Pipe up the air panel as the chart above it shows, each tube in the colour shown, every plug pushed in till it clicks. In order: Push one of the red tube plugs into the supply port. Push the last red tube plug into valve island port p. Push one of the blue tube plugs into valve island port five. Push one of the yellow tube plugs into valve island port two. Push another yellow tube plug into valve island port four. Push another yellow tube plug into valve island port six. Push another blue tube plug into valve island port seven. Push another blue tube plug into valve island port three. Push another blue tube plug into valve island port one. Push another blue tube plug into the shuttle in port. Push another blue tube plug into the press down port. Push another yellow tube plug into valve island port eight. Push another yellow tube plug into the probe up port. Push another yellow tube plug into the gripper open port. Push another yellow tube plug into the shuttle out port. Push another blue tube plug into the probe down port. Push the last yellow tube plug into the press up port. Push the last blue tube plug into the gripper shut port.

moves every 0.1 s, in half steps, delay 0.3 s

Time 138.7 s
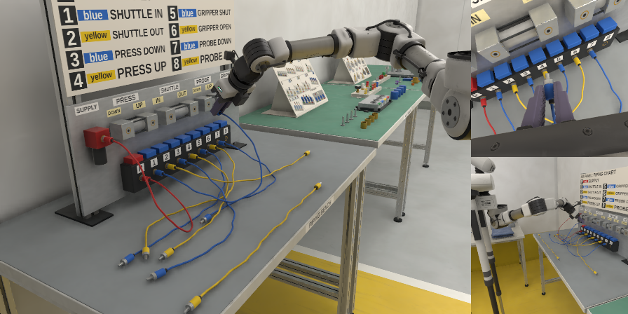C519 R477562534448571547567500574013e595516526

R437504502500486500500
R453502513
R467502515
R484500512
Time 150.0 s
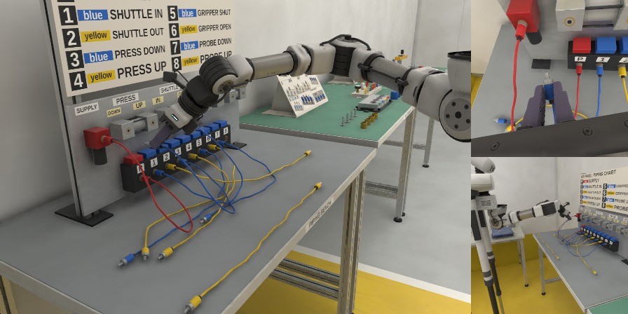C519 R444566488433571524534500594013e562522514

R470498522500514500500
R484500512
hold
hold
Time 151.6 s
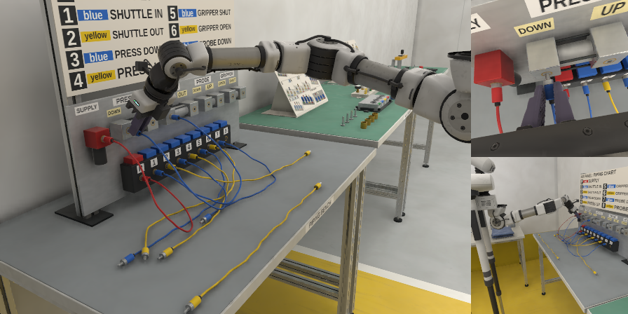C519 R431564500447578533552500585013e549523504

R485500508
R494500501
R500500498
R503500496
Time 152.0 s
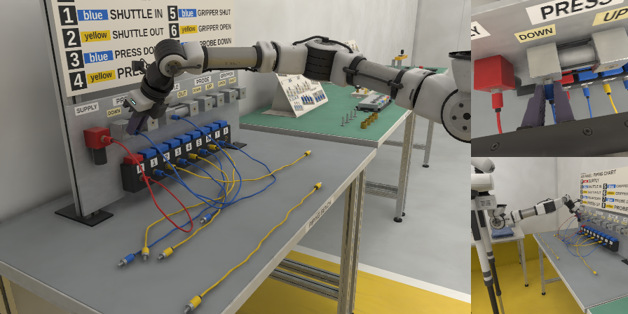C519 R430564501448579533553499585013e547523502

hold
hold
hold
hold
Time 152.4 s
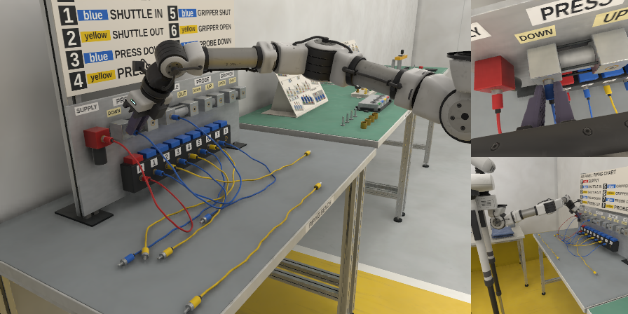C519 R430564501447578533552500585013e548523503

R501500496498500500515
R501500496498500500508
hold
hold
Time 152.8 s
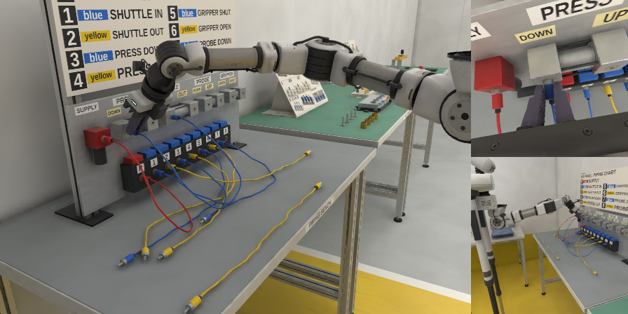C519 R430564501446578533552500585013e548523503

hold
hold
hold
hold
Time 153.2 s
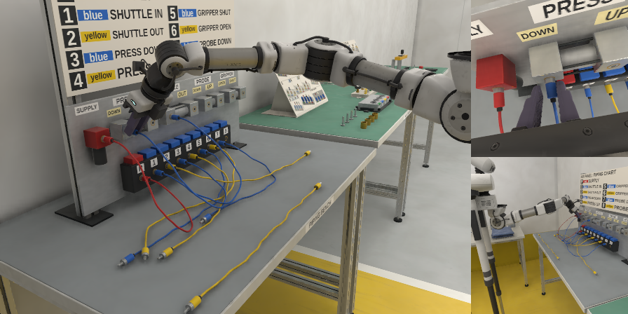C519 R430564500447578533552500585021e548523503

hold
hold
hold
hold
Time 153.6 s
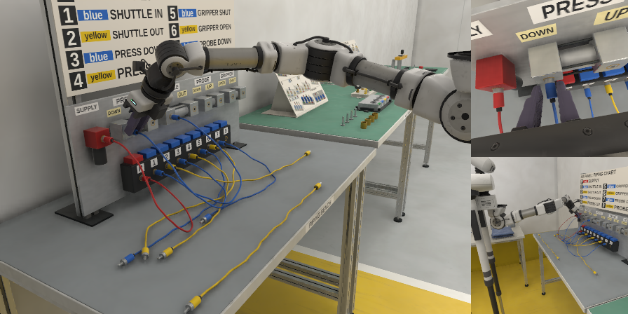C519 R430564500446578533552500585021e548523503

hold
hold
R511484494
R526470488
R553464486502508500500
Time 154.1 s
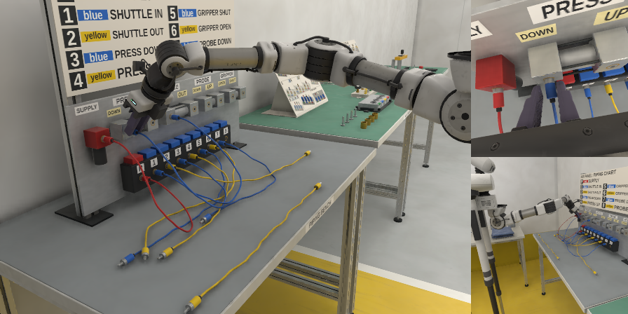C519 R430564500446578533552500585021e548523503

R577474490502518500500
R593494499502528500500
R602516510500534502500
R605532517500536500500
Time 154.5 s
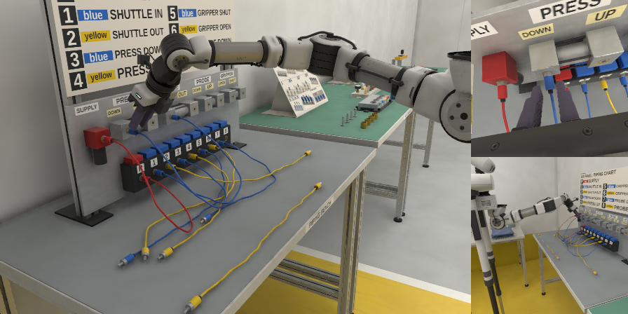C519 R439558498448577536557500582021e554518507

R606538521502538500500
R604542521502538500500
R602544521502538500500
R602546523502538500500
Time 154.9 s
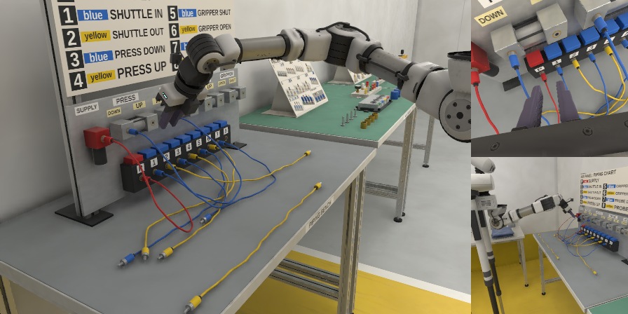C519 R457562500456577547573500569021e565515514

R602546523502538500500
R602546523502538498500
R602546523502538498500
R602548523502538498500
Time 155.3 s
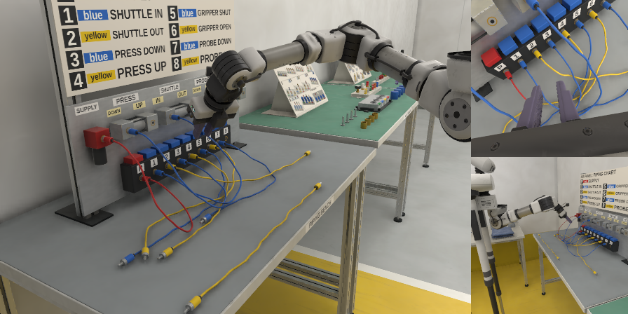C519 R478570505468575558588501548021e574515518

R602548523502538500500
R602546523502538500500
R602546521502538498500e536512516
R602546521502538498500e536508514
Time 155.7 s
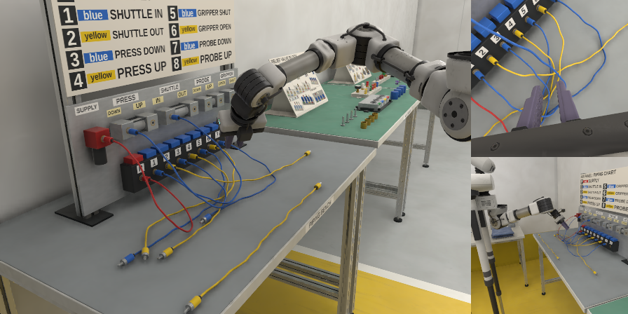C519 R498579509484574565597500524021e581517522

R600546520502538498500e532486505
R600544520502538498500e532488505
R600544520502538498500e537502510
R598544518500538498500
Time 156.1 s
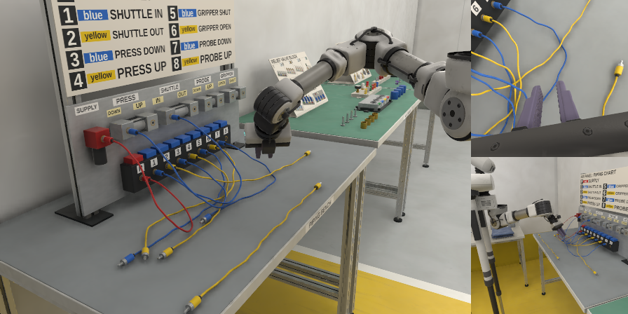C519 R519589513501573568600500498021e588518525

R594544517500536498500
R585540514502536498500e526500504
R571538511502534498500e514492500
R545534507502526498500e500502500
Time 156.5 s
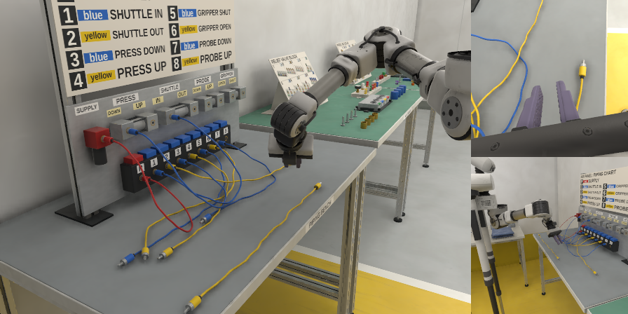C519 R539597518520572566596500472021e596520527

R526532504500518498500
R510522502
hold
hold
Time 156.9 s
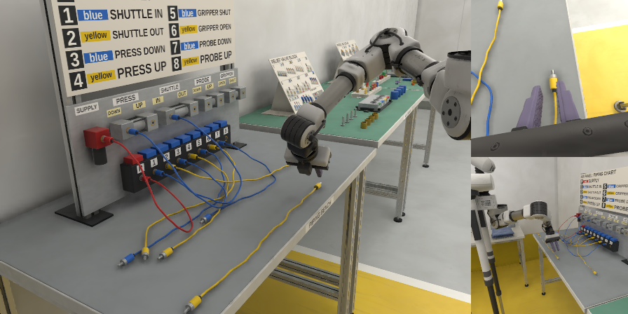C519 R552606520534571562587500452021e597521527

hold
hold
R504510513500502500500
R508520524500504500500
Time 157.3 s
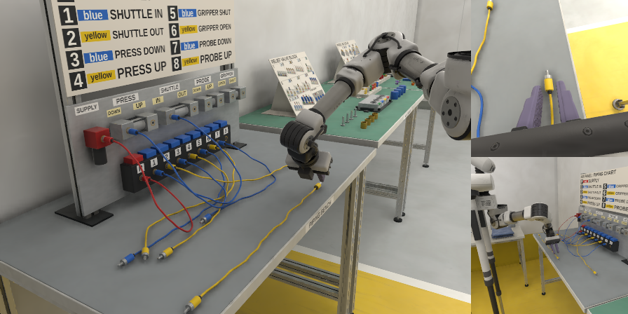C519 R552607520535571561587499451021e597522528

R510530528500506500500
R509532522500506502500
R504530511500506500500
R503522505
R500512500
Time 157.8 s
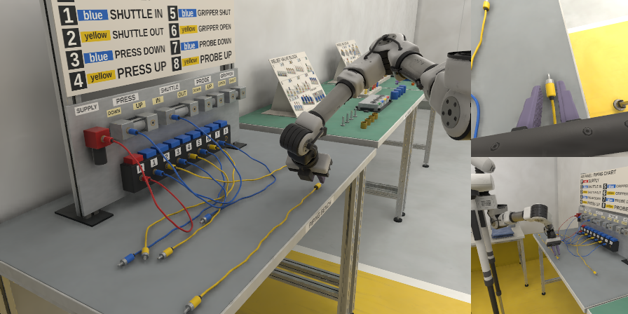C519 R554611524537571560585499448021e599525528

R500504500
hold
R500500500500500502478
hold
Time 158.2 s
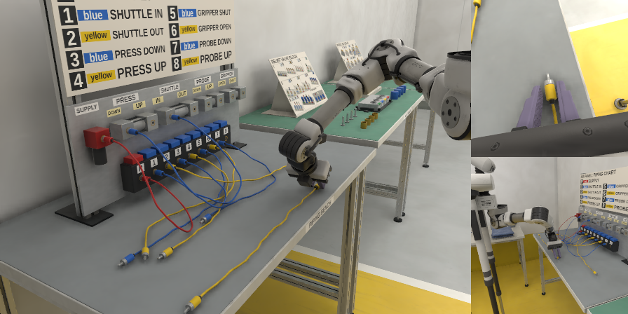C519 R554615525539571559584499446021e598527529

R500500500500500500500
hold
hold
hold
hold
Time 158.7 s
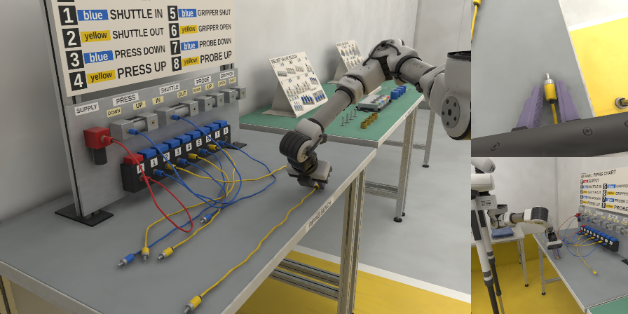C519 R554615525538571559584500446016e599527529

hold
R500482500
R497464504500498500500
R485454518500490500500
R472454534500480500500
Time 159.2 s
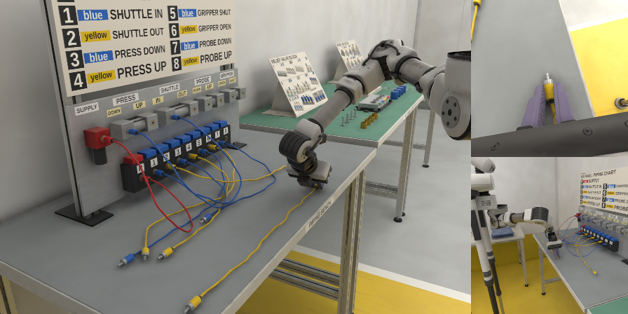C519 R554614525538571559584499446013e599526529

R459460550500472500500
R454464557502466500500
R450470561502462500500
R450474559500460500500e531488499
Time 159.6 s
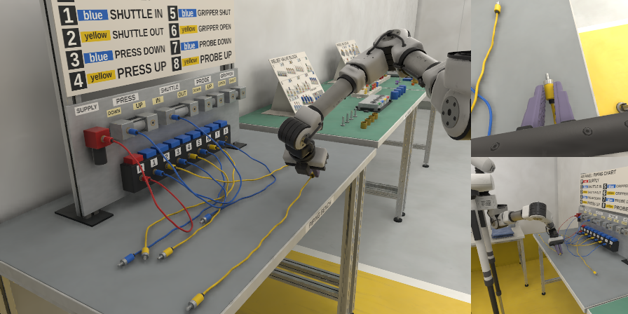C519 R549605531531571563590499457013e602518527

R452476561500460502500e540506502
R452480561500462502500e538506502
R452484561500462502500
R452486559500462500500
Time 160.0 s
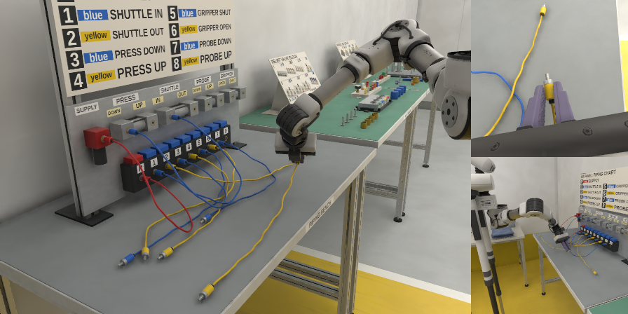C519 R539600543513571569598499482013e607515527

R452488559502460500500
R452492559502460502500
R452496559500462502500
R452498559500462502500
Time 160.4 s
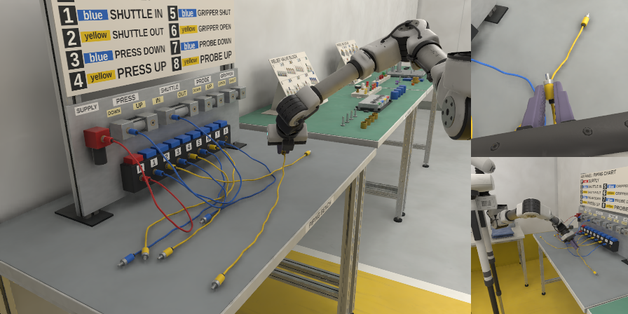C519 R529597555494571570600499509013e612515526

R452500559500462500500e510504502
R452502559500460500500e504506503
R448504556500460500500e497510504
R448506556500462502500e493518505
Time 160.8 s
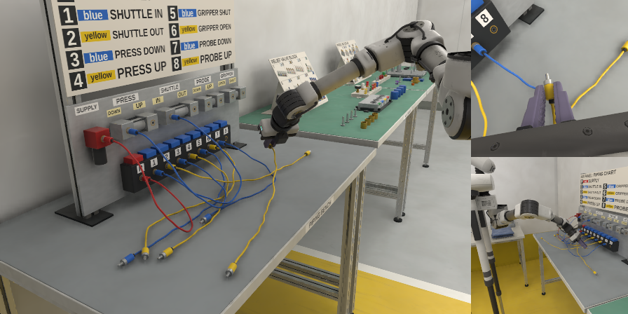C519 R518596569474571566593499538013e615516527

R447510554500462502500e485518506
R449512553498462502500
R450510547498460500500
R451508541498462500500
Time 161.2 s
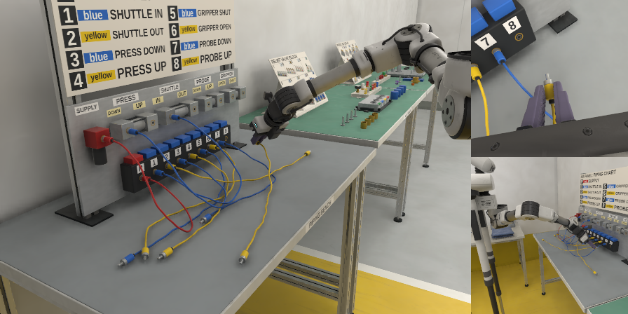C519 R509597579459571558581499559013e613518528

R456506531500464502500
R461504526500468502500
R468502521502478502500
R475500514500488500500
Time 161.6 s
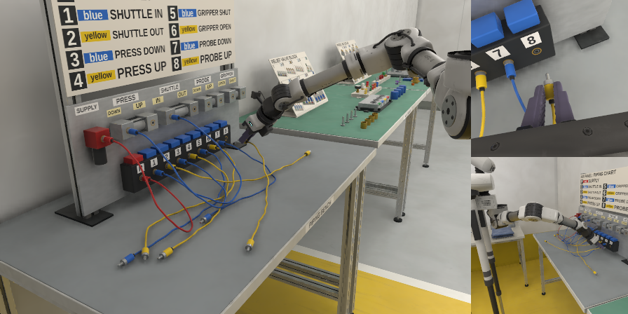C519 R499598588445571544563500578013e607522528

R487500508
hold
hold
hold
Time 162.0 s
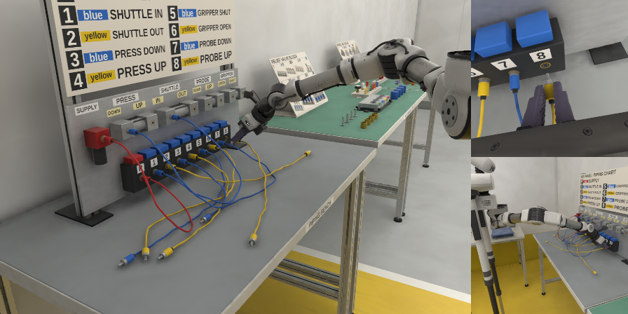C519 R494599591441571538554500584013e604527529

hold
hold
hold
hold
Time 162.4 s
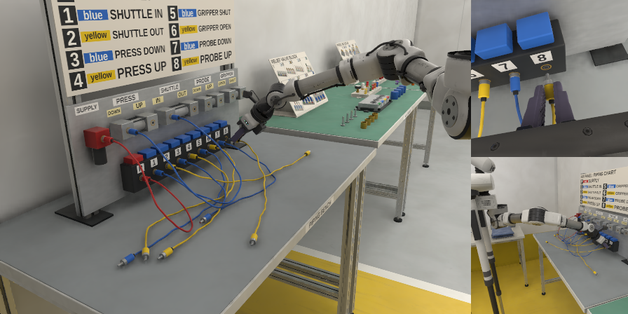C519 R494599591441571538554500584013e604527529

hold
hold
hold
hold
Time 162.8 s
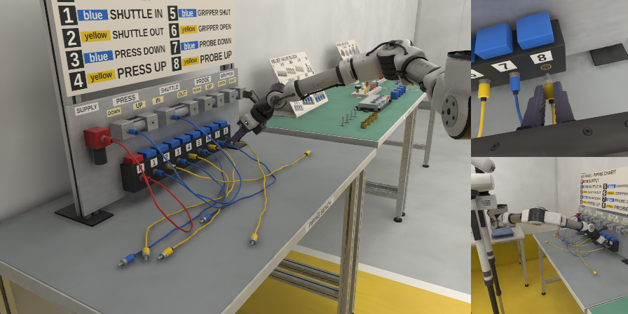C519 R494599591441571538554500584013e604527529

hold
hold
hold
hold
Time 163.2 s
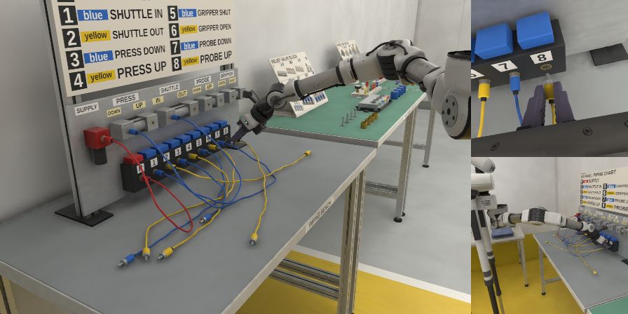C519 R494599591441571538554500584013e604527529

hold
hold
R495500503
R489498506
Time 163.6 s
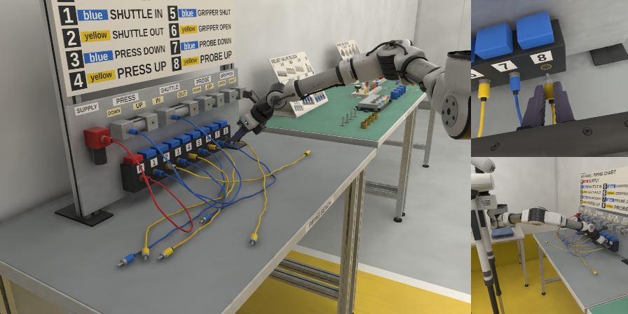C519 R494599591441571538554500584013e604527529

R484498510
R486500512
R486500510
R484500510
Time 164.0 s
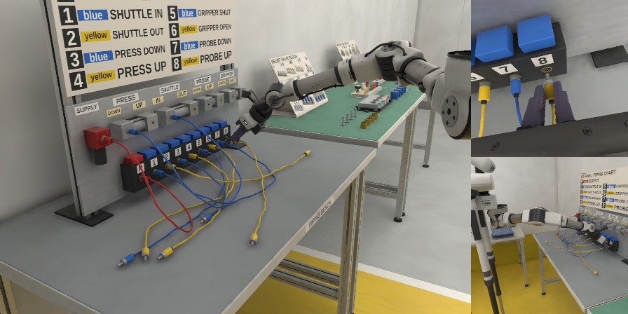C519 R492598592441571538554500584013e603528529

R482500511
R480500513
hold
hold
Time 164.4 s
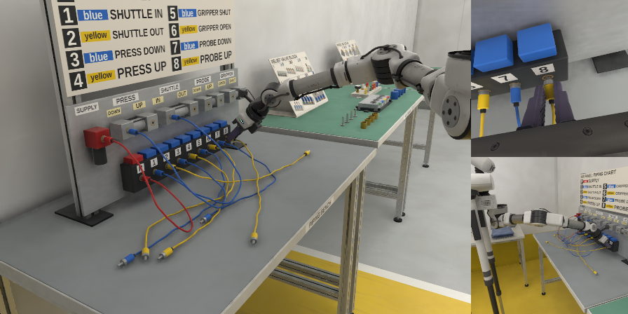C519 R490598594441572537554500584013e600531529

R496500501
R502500498
R503500496
hold
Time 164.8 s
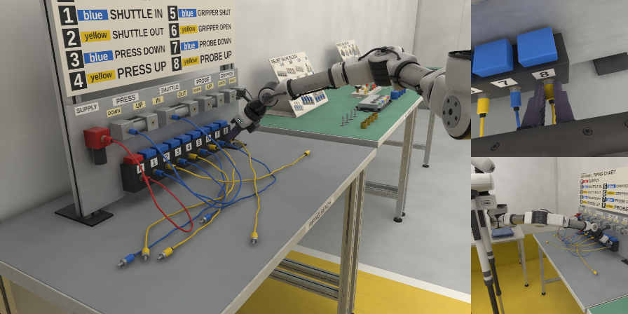C519 R489598594441572538554500584013e599531529

R502500498
hold
hold
hold
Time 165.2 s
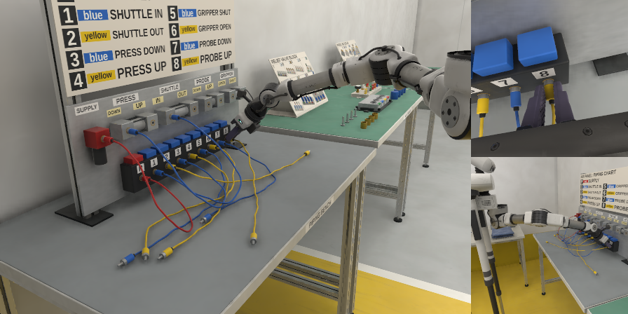C519 R489598594441571538554500584013e599531529

hold
hold
hold
R503500496500500500514
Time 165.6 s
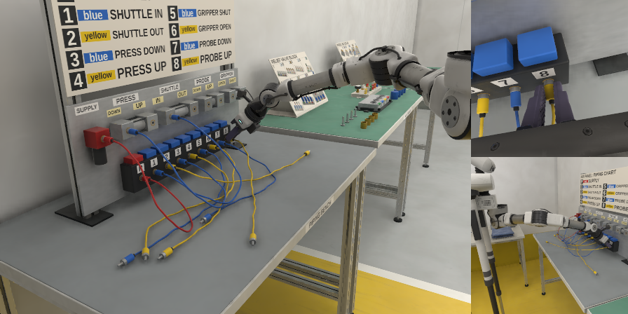C519 R489598594441571538554500584013e599531529

R503500496500500500508
hold
hold
hold
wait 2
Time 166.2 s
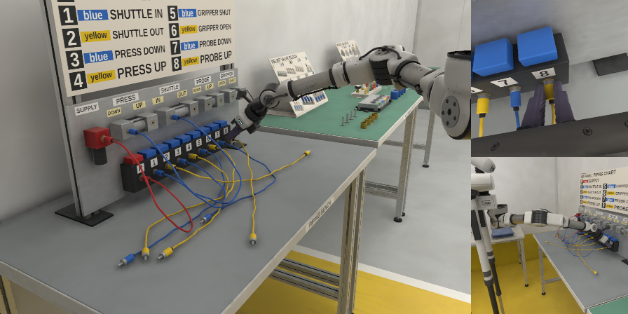C519 R489599594441571538554500584021e600530529

hold
R511484494
R521468485500498500500
R532456467500490500500
R533456447500480500500
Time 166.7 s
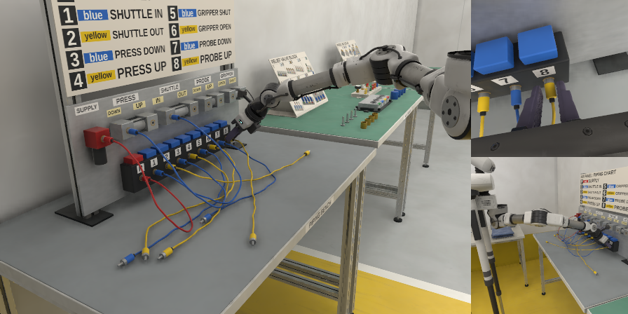C519 R490598593441571538554500584021e601529529

R532462428500470500500
R526472415500462500500
R521482406500460500500
R518488404500458500500
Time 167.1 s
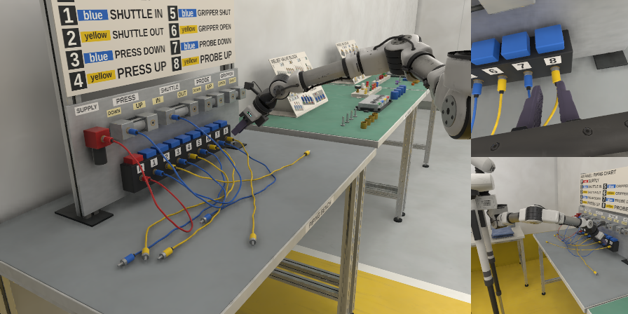C519 R497589584437571531544500590021e613523529

R514492403498458500500
R513496405498458500500
R509500404498458500500
R509502404500458500500
